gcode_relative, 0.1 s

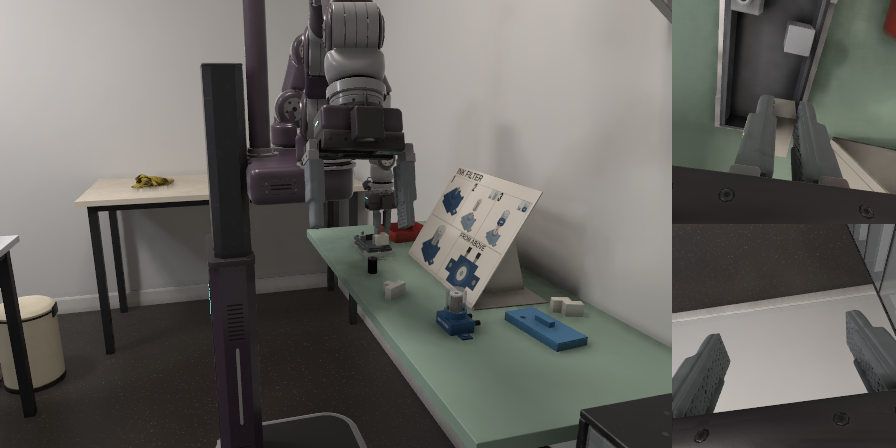R -35 -739 1145, -7 -38 -92, 100 -2 -6, 94. L 317 152 865, 1 -1 -100, 100 1 1, 18. Base. Camera -210 -1278 1284, 25 94 -25, 97 -26 -1

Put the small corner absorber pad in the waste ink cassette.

T2 G91 G1 X0.2 Y0.0 Z-2.4 A0.0 B0.0 C0.0 S13.8
